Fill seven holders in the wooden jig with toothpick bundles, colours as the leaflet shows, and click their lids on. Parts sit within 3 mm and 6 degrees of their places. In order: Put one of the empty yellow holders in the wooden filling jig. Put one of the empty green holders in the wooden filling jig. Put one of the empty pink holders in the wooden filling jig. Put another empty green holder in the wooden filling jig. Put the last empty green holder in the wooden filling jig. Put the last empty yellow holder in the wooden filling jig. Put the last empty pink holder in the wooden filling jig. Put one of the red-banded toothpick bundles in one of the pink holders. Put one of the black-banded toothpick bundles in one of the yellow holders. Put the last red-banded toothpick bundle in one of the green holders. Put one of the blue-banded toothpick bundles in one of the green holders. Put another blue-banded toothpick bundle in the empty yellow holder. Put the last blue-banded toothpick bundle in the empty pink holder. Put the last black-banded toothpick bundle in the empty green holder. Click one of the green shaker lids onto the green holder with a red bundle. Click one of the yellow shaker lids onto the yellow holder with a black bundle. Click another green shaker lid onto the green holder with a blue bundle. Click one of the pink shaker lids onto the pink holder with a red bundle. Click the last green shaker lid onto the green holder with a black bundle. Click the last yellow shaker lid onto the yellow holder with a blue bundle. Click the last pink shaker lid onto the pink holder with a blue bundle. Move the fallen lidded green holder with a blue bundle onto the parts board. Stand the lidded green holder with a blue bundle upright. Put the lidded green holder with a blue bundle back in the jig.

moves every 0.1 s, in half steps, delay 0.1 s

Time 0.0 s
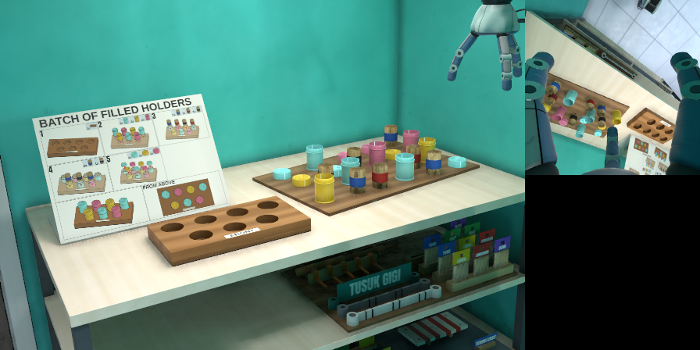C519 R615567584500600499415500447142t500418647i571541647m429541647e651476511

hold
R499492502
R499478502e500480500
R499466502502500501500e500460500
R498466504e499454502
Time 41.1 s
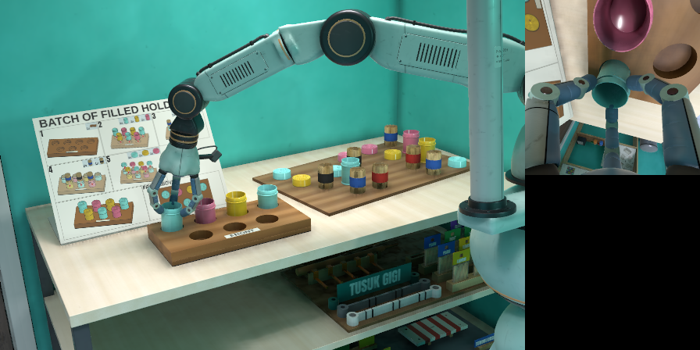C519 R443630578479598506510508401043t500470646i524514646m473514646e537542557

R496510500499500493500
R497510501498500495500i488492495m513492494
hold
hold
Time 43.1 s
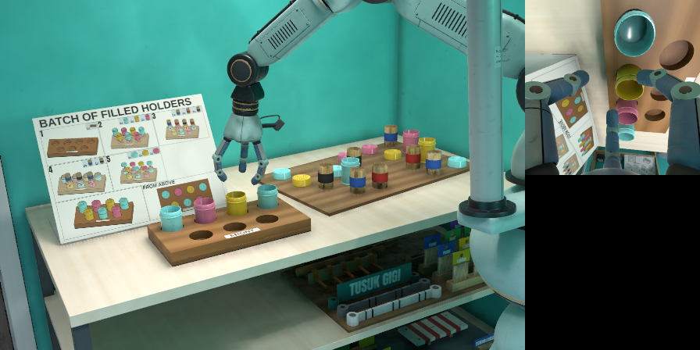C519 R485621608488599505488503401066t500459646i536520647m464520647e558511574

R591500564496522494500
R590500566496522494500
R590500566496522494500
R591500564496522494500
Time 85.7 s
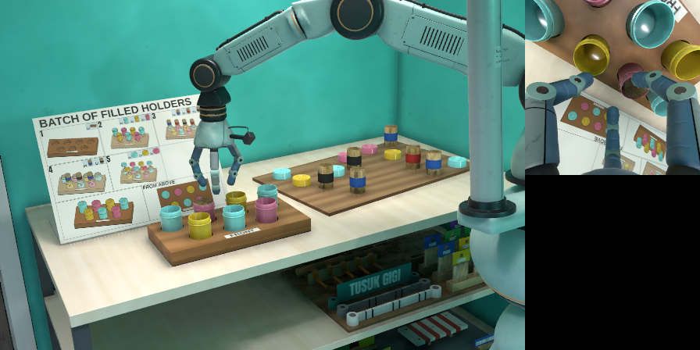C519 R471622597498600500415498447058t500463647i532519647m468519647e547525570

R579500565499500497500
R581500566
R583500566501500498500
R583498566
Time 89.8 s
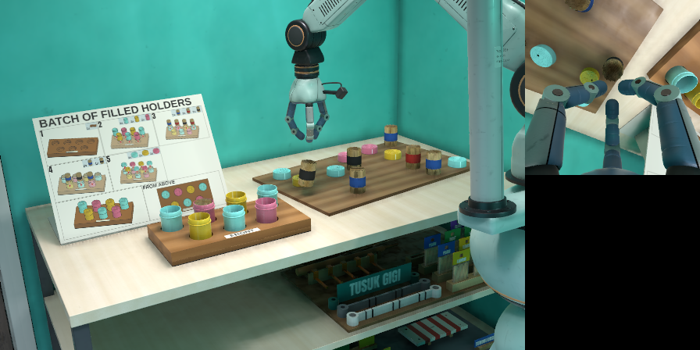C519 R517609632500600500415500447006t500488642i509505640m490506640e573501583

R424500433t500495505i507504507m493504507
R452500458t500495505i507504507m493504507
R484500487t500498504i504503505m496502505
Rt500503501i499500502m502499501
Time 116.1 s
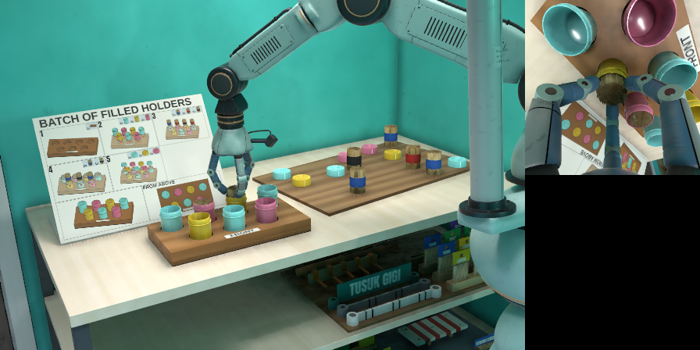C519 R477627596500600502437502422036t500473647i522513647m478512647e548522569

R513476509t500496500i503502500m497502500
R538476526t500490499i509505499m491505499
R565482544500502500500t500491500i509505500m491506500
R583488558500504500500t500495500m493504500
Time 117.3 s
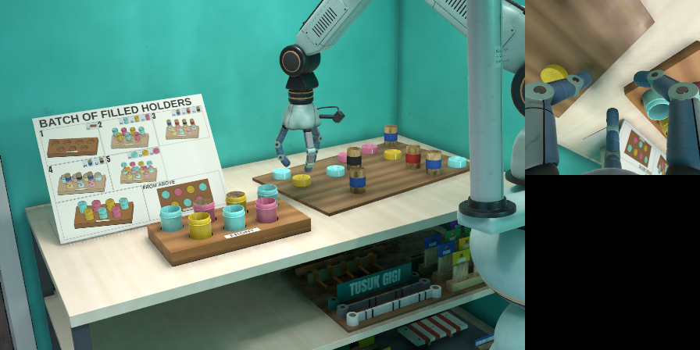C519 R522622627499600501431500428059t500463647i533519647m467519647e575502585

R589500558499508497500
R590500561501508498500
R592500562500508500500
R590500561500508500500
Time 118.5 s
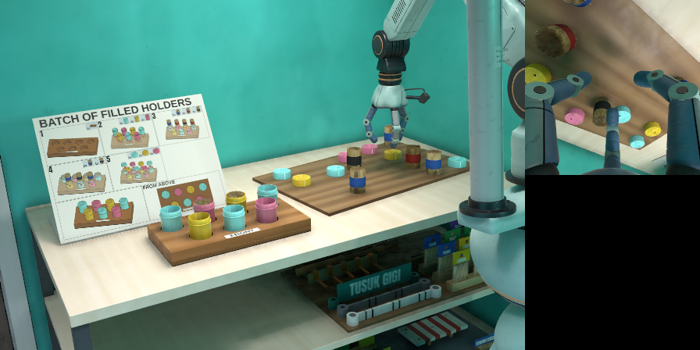C519 R581622667500600499420499440059t500463647i533519647m467519647e603504604

R579512553
R554520536
R529522519503502499500
R510514507
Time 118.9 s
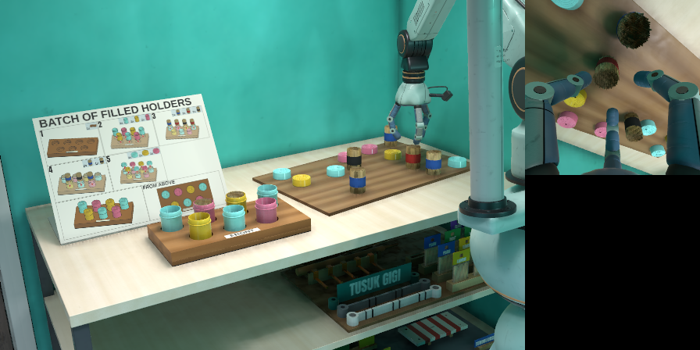C519 R596625676500600499419499441059t500463647i533519647m467519647e609509610

hold
R500500500500500500500
hold
R500502500t500505500i495497500m504498500
R498514499
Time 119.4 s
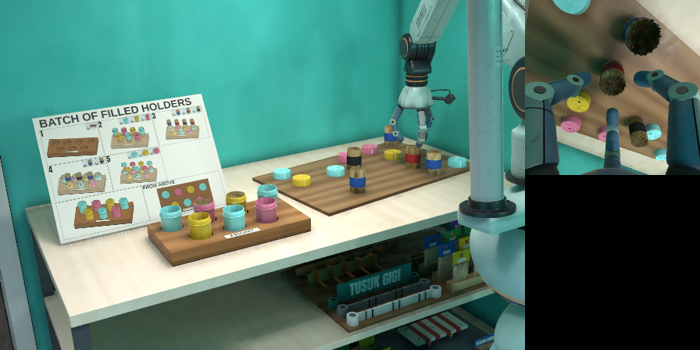C519 R596626677500600500419500442059t500463647i533519647m468519647e609509610

R496526500t500505500m504497500
R496526500t500505500i495497500m504497500
R497518501t500505500i495497500m504498500
Rt500505500i495497500m504498500
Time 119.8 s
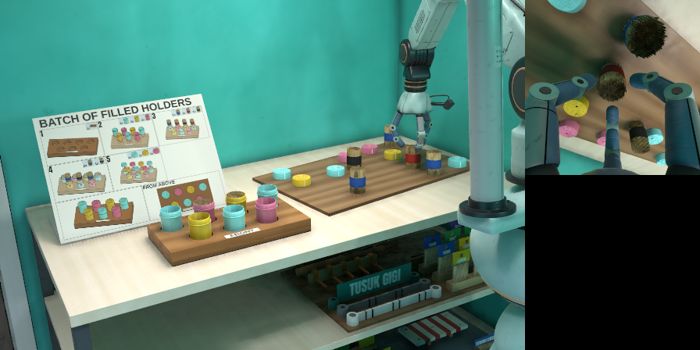C519 R596631677500600500419500442045t500470647i526515647m473516646e609512612

R500502500t500505500i495497500m504498500
Rt500505500i495497500m504498500
Rt500501500i499499500m501500500
Rt500505498i493496497m506496498
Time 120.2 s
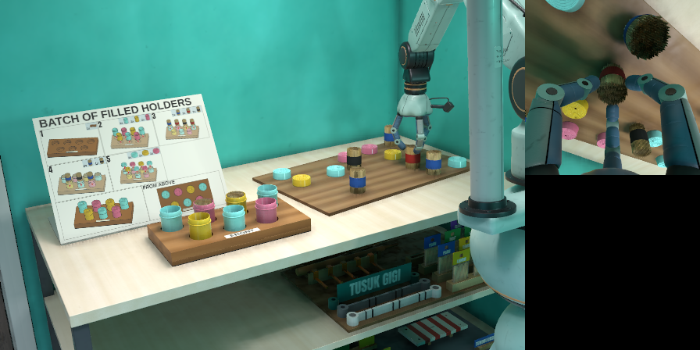C519 R596631677500600500419500442038t500474647i523513648m476514647e609512612

Rt500510495i487492493m513492494
Rt500514494i482490491m517490492
R500498500i484490492
R500484500
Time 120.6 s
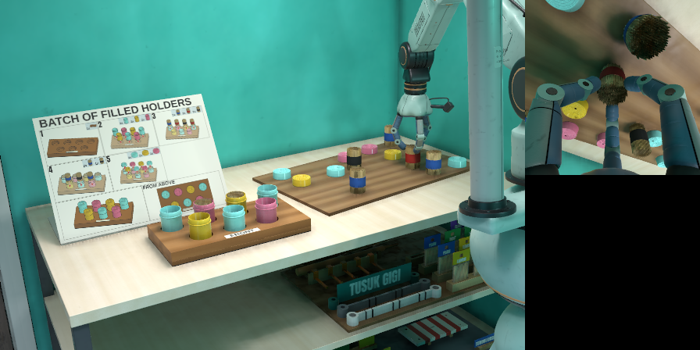C519 R596631677500600500419500442035t500475646i521513646m476513646e609512612

R500466500
R500438500
R499418497
R489422490
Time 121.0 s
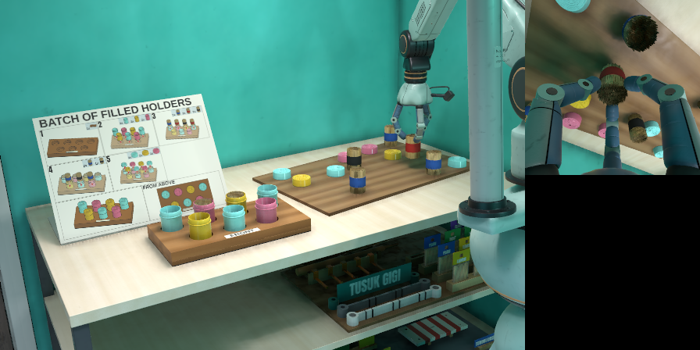C519 R596619677500600500419500442035t500475646i522512646m476513646e609505607

R475440483
R450460466
R426476447
R413490438
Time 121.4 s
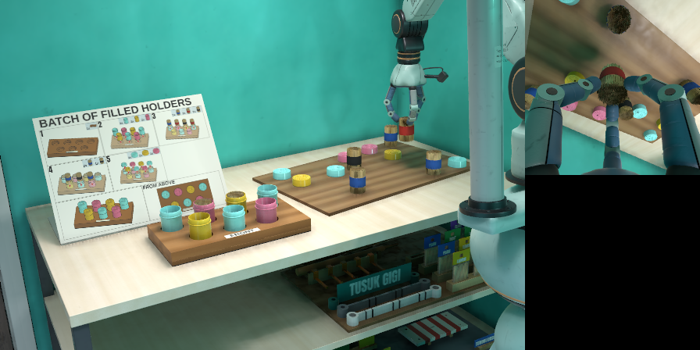C519 R585609670500600500419500442035t500475646i522512646m477513646e606498600

R411496437
R412498440497502501500
R411498437
R411500437
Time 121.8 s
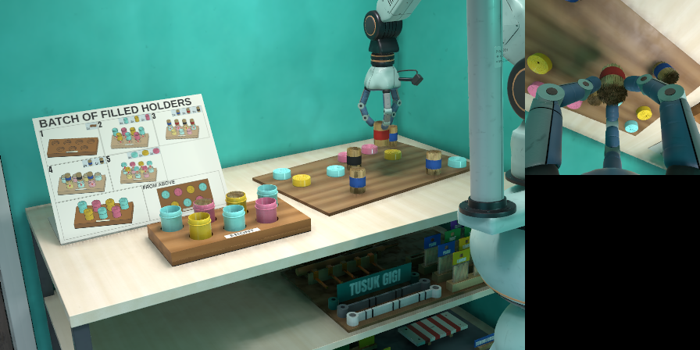C519 R566609656500600500418500442035t500475646i522512646m477513646e597495593

R413498438
R413498438500502500500
R413500438
R413500438
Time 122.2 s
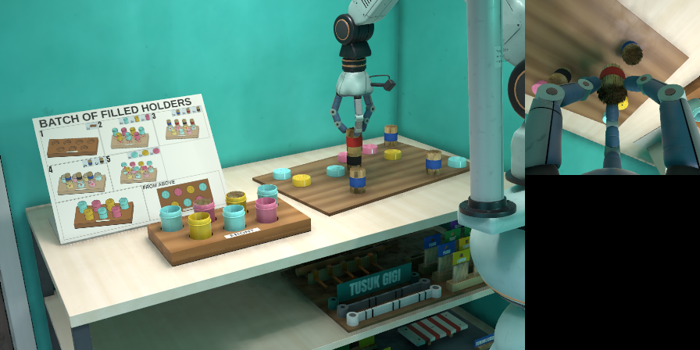C519 R547608642501600500418501443035t500475646i522512646m477513646e589494587

R411498437499500502500
R413498438499502502500
R411498437
R411498437
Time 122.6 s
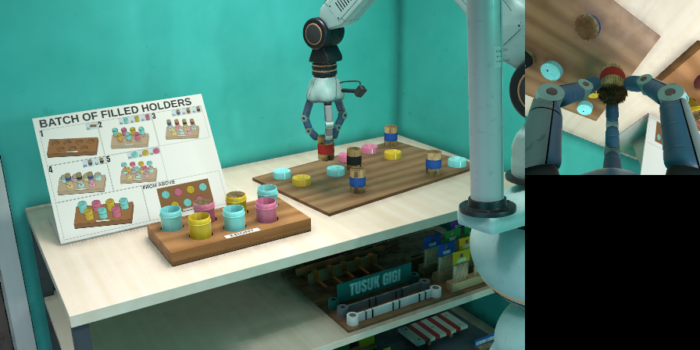C519 R527608628501600500417501444035t500475646i522512646m477513646e580495581

R411500437499500502500
R413500438
R413498438
R416502440m517492493
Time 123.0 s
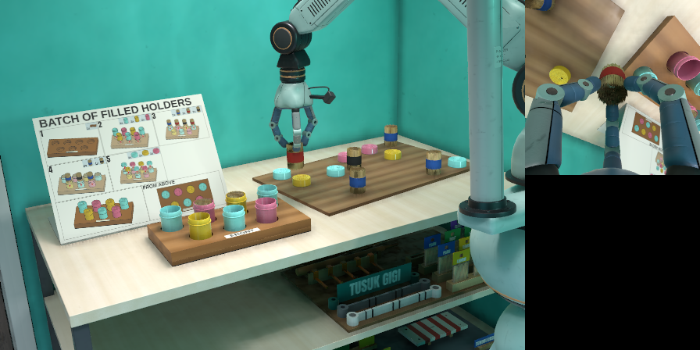C519 R508608614501600500417501444035t500475646i522512646m477513646e570499576

R421506443499502502500
R446512461
R471516478
R487512491
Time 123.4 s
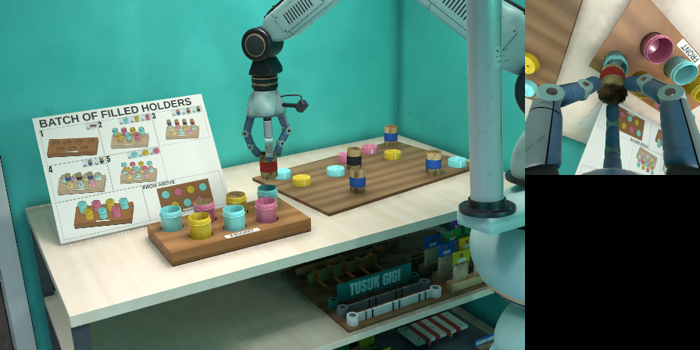C519 R495610605500600500416500445035t500475646i522512646m477513646e563504572

hold
hold
hold
R502506501501500503500
R504516500503500504500
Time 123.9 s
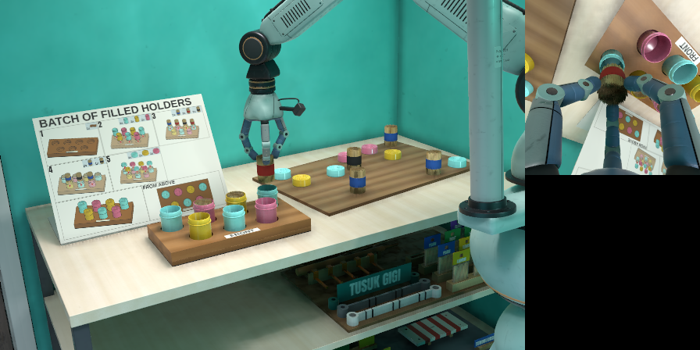C519 R495611605500600500417500445035t500475646i522512646m477513646e563504572

R503524499
R500532500
R499538502
R500542500
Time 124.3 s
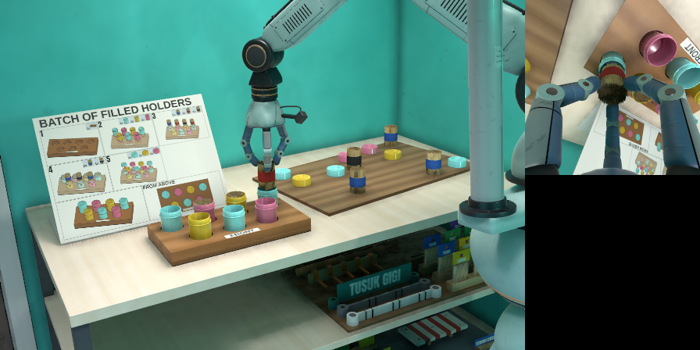C519 R495617605498600501417499445035t500475646i522512646m477513646e561507573

R500540500
R500536500
R500528500
R500516500
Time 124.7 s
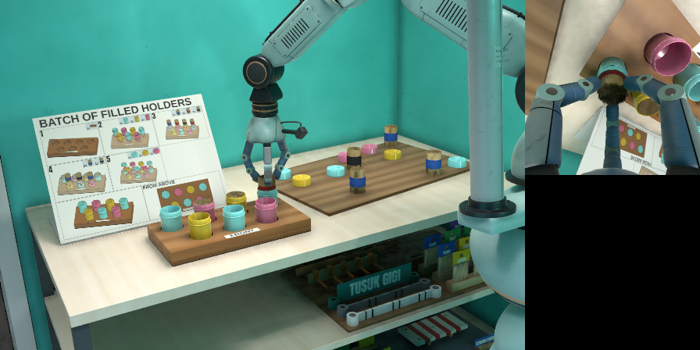C519 R495625605499600501417499445035t500475646i522512646m477513646e559510574

R500508500
hold
Ri484492493
hold
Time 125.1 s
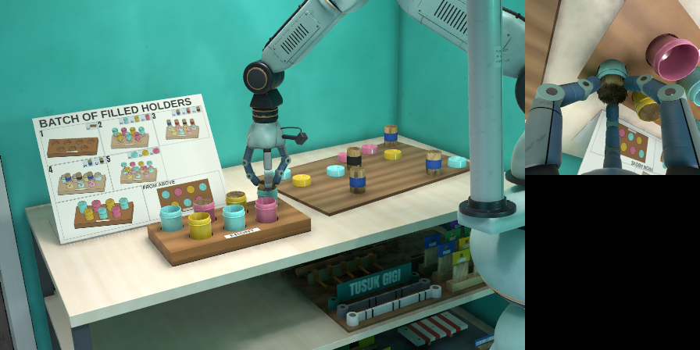C519 R495627605498600501417499445035t500475646i522512646m477513646e558511575

Rt500509497i488494495m513493495
R500498500t500503499i496497499m504498499
R502494501t500499500i501500500m499501500
R502482501t500497500i503501500m497502500
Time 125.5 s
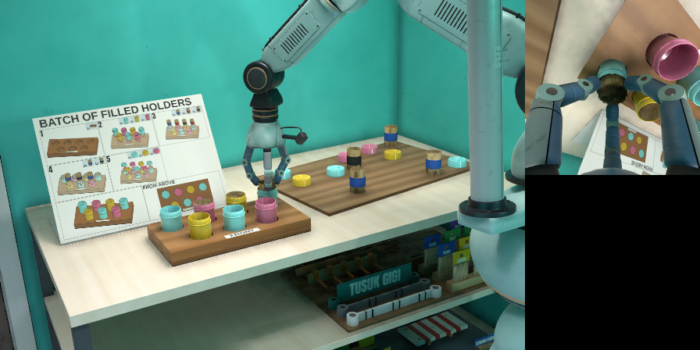C519 R495626605498600501417499445037t500474646i523513647m476514647e558511575

R504470504t500495500i504502500m496502500
R520468526502502501500t500489500i510506500m491505500
R540474554i508505500m494504500
R557484574502506501500m496502500
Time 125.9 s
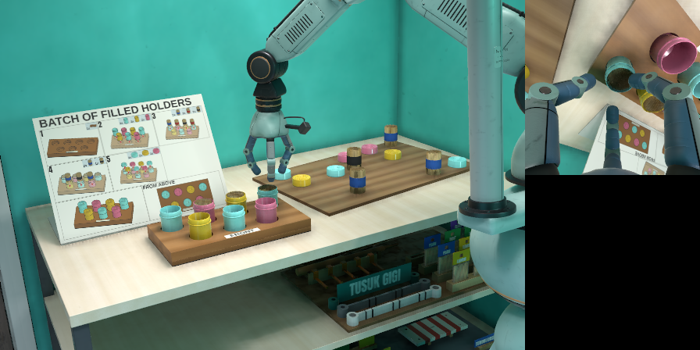C519 R500620611498600502416499446056t500464647i531518647m469518647e563506576

R564492586504508502500
R568500588505510503500
R569500591505512503500
R570500591506514501500
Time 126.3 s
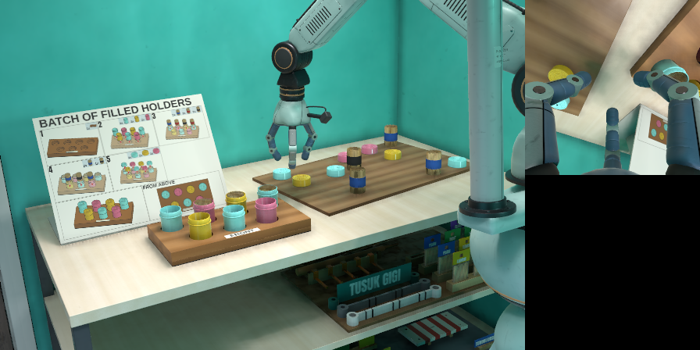C519 R514619630496600505412499452059t500462647i533519647m468518647e571504584

R569500591508516502500
R569500591509518505500
R569500589509518505500
R569500589509520505500
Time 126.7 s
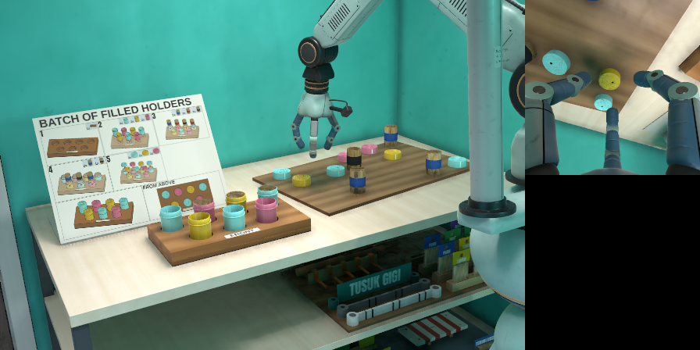C519 R529619650494599511407498464059t500462647i533519647m468518647e579504592

R568500588509520505500
R568500588509520505500
R569500591511520505500
R569500591511520505500
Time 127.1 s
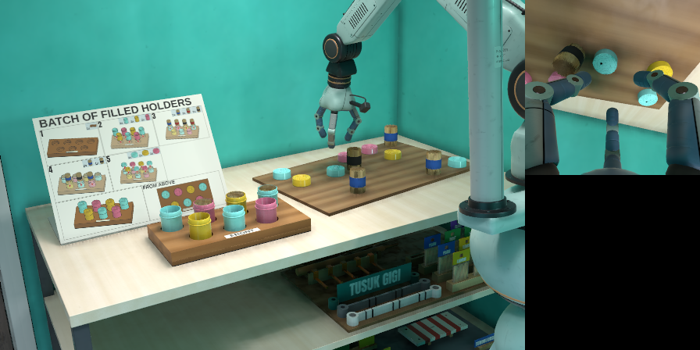C519 R544619670492598518402496478059t500462647i533519647m468518647e587507599

R569500591511522505500
R569500589509522505500
R568500588509520505500
R568500588509518505500
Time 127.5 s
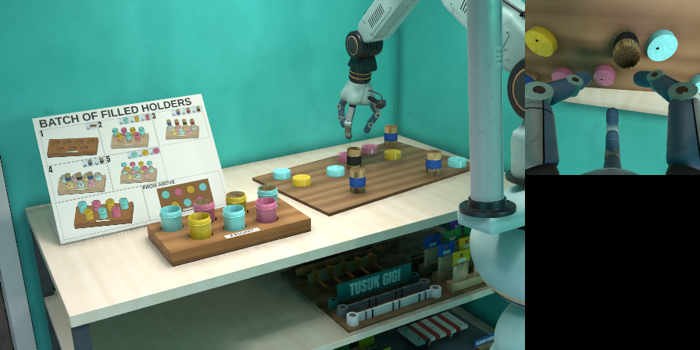C519 R559619690492596526400493494059t500462647i533519647m468518647e594512607

R568500588509518505500
R568500588509516505500
R567500590509516505500
R569500591507514504500
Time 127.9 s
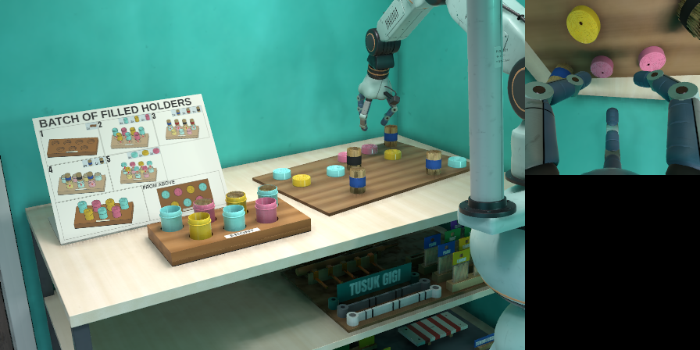C519 R574619710492594532401490506059t500462647i533519647m468518647e601522615

R568500588506512501500
R566506587506510501500
R560512582505508503500
R543520557505506503500
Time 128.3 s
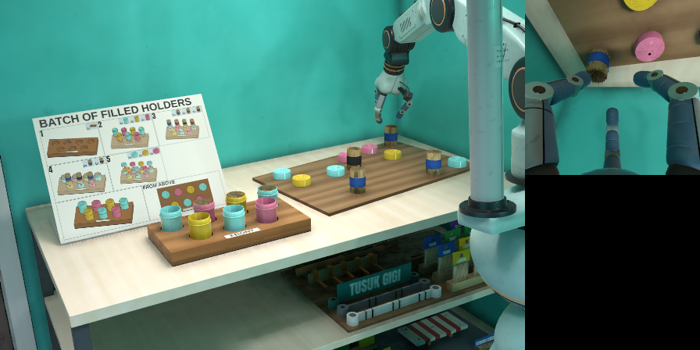C519 R588621729493593535402488513059t500462647i533519647m468518647e608541624

R523522530504504502500
R507514513
hold
hold
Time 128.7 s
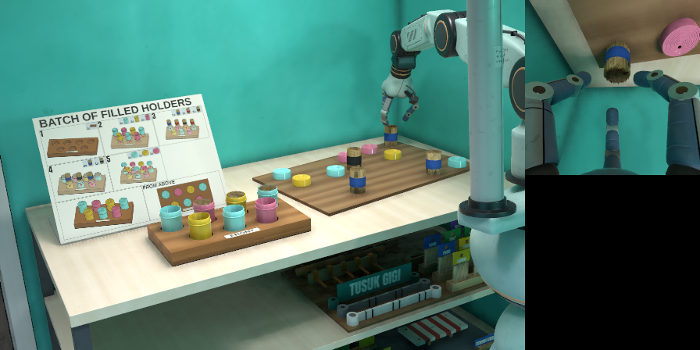C519 R591624733493593536402487515059t500462647i533519647m468518647e610549626

hold
R496518500
R492538498
R494542499
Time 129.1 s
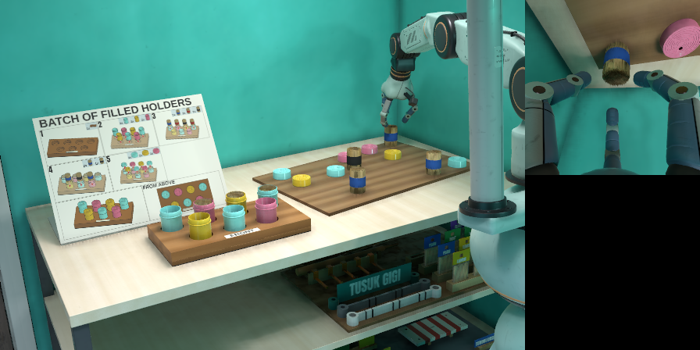C519 R591628733493593537402487515059t500462647i533519647m468518647e610552626

R496534500
R498524499
R500514500
R500506500
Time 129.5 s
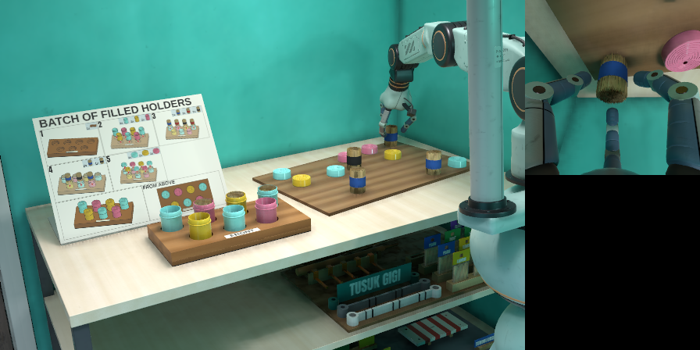C519 R590633733493593537402487515059t500462647i533519647m468518647e609555626

hold
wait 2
R500502500t500505500i495497500m504498500
R500504500500502500500
R500504500t500505500m504498500
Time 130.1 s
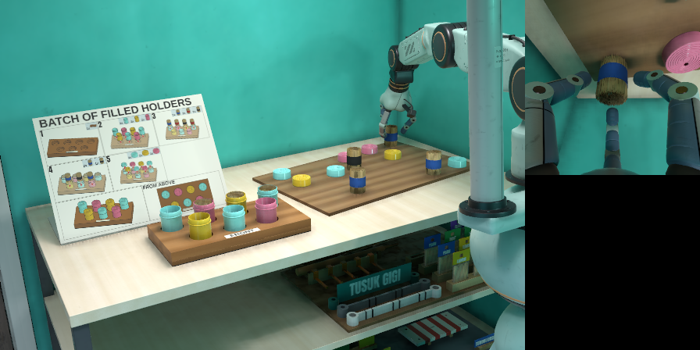C519 R590634733493593537402487515054t500465646i530517647m469518647e609556626

Rt500505500i495497500m504498500
Rt500505500i495498500m504498500
Rt500505500i495497500m504498500
Rt500505500i495497500m504497500
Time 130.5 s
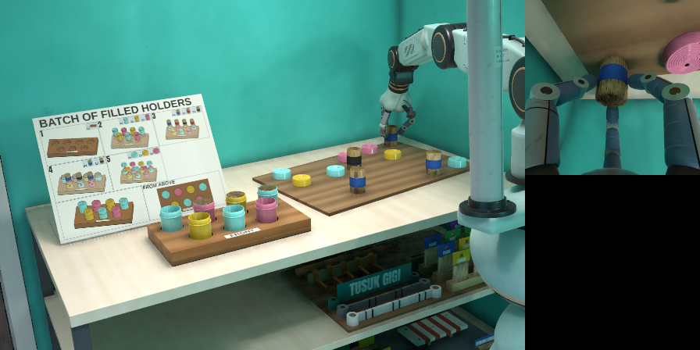C519 R590634733493593537402487516042t500471646i525514647m474515647e609556626

Rt500499500i499500500m504497500
Rt500503499i495497498m504497498
Rt500509497i489493495m510494496
Rt500511496i488493494m511494495
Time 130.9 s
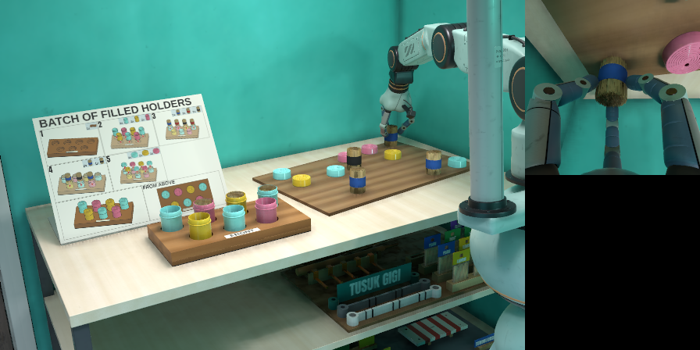C519 R590634733493593537402487516039t500472647i523513647m476513646e609556626

R500498500i488493495
R500484500
R498464499
R493434492m511494496
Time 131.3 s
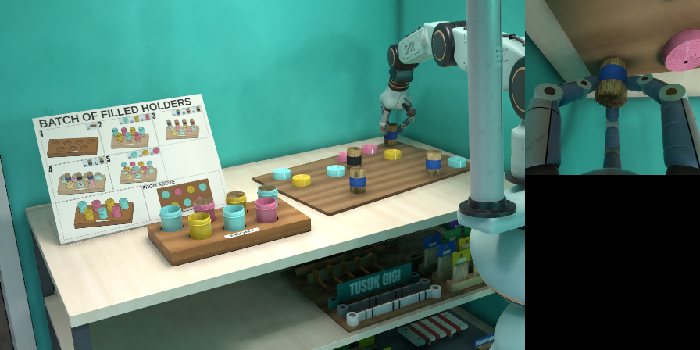C519 R590631733493593537402487516037t500473646i523513646m476513646e609553626

R480412481
R460416460500498500500t500510496i487491494m512494495
R444440438t500511496m513493495
R430460426498498499500t500512495i485490493m514492494
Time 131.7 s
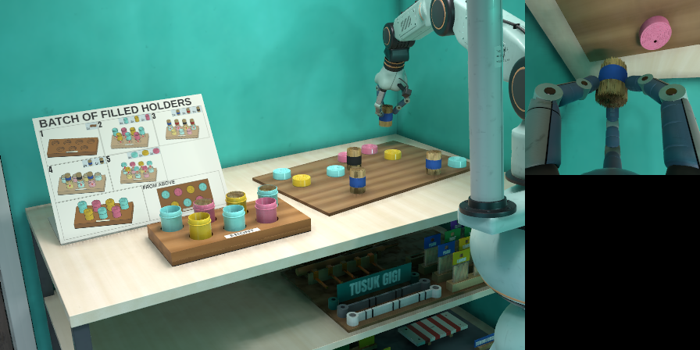C519 R582614724493593537402487515037t500473646i523513646m477514646e605530620

R425480422498496499500t500513495i484490493m515491494
R422492420498496499500
R420498419498496499500
R420500419498496499500
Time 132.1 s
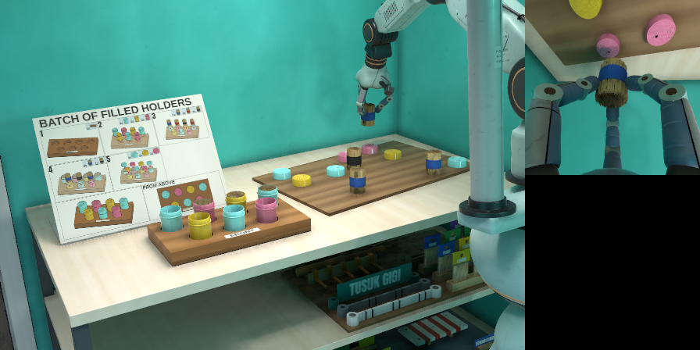C519 R565611707493593537402487512037t500473646i523513646m477513646e597515610

R422500420497496501500
R423500421497494501500
R422500418498494499500
R421498417498494499500
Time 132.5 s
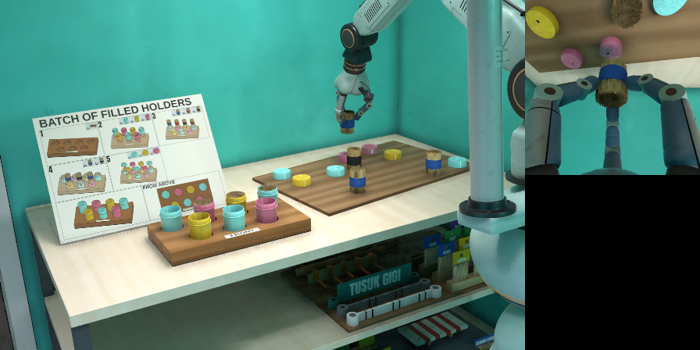C519 R548611689491593536401488508037t500473646i523513646m477513646e589508601

R422498420497494501500
R422500420497494501500
R420500419498494499500
R421500417498494499500
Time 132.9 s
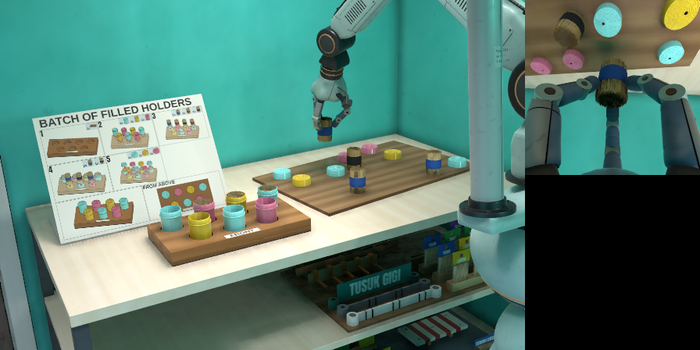C519 R530611671490593535401488504037t500473646i523513646m477513646e582504593

R422500420497492501500
R421500417497492501500
R422500420498494499500
R422500420498494499500
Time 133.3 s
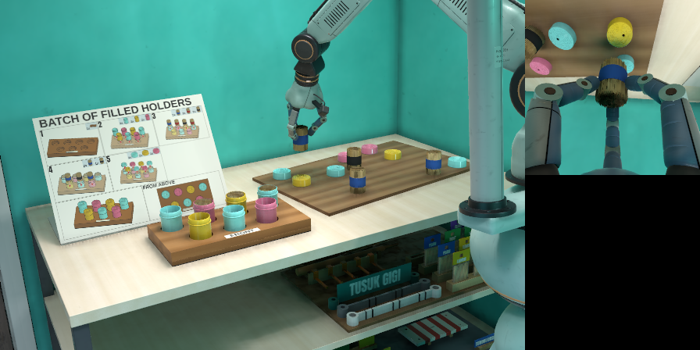C519 R513611653489594533401489499037t500473646i523513646m477513646e574503585

R422500420497492501500
R421500417497492501500i484489492m514491494
R422500418498494499500
R423500421500494500500
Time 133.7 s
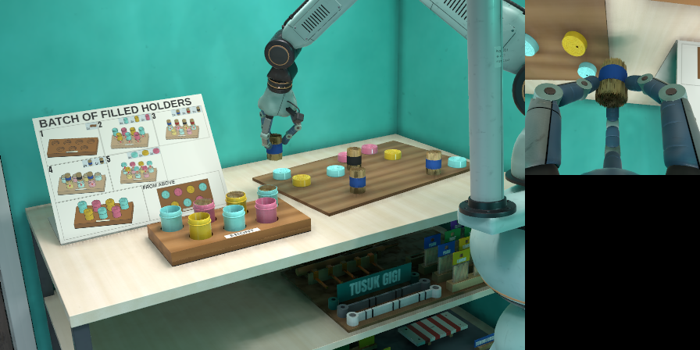C519 R496611635488594532401489494037t500473646i523513646m477513646e566504578

R422500420499494502500
R420498419497494501500
R421500417498494499500
R422500418500494500500
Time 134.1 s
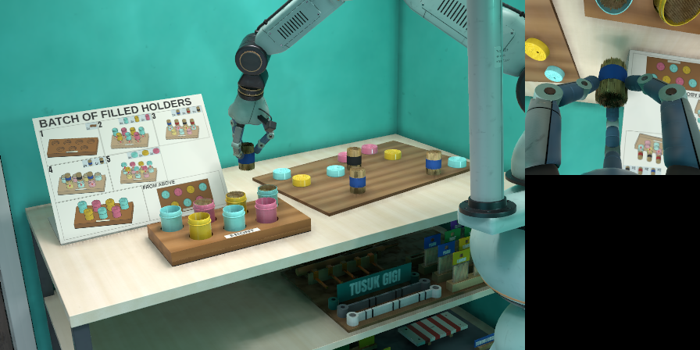C519 R478611617487594531401489490037t500473646i523513646m477513646e557509570

R422500420499494502500
R422500420
R421500417498496499500
R421500417500496500500
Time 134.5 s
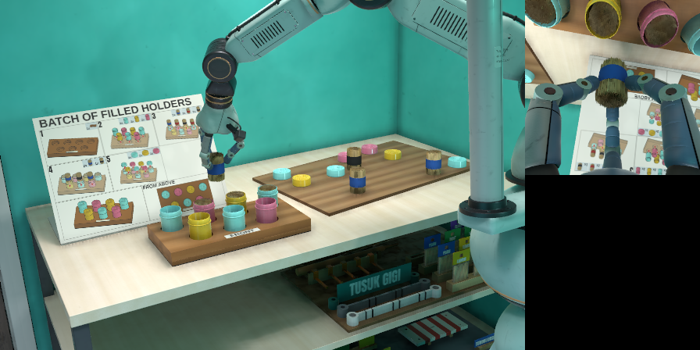C519 R461611599486594530401490487037t500473646i523513646m477513646e548518561

R422500420499496502500
R424502424499496502500
R430508429
R450514448
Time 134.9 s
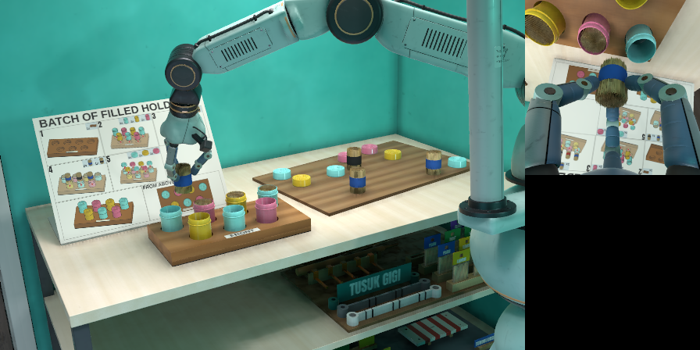C519 R445612583485595529402489485037t500473646i523513646m477513646e538533552

R469516469
R486510488
hold
R500500500500498500500
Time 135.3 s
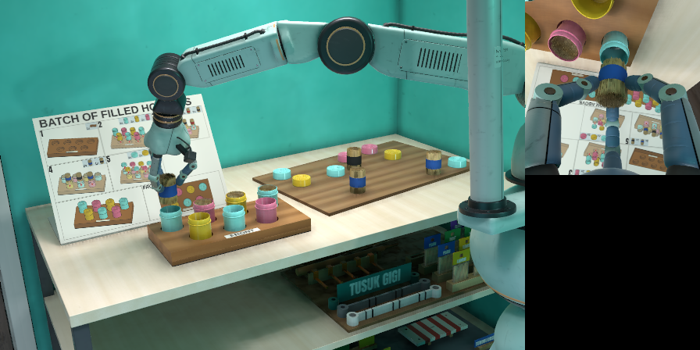C519 R441614578485594529402489484037t500473646i523513646m477513646e535541549

hold
hold
R504504497
R504512496502500501500
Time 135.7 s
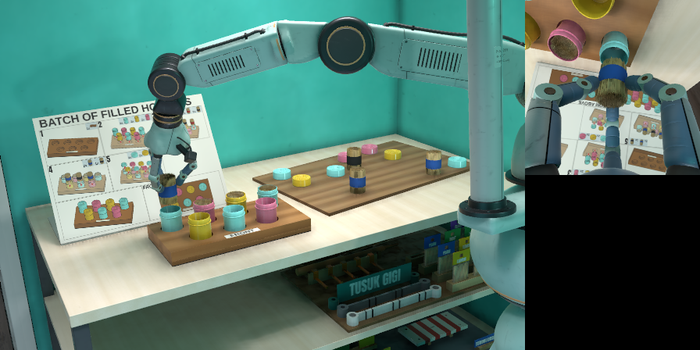C519 R441614578485595529402489484037t500473646i523513646m477513646e536541549

R502520496
R501526498i485489492m513491494
R500530500
R500530500
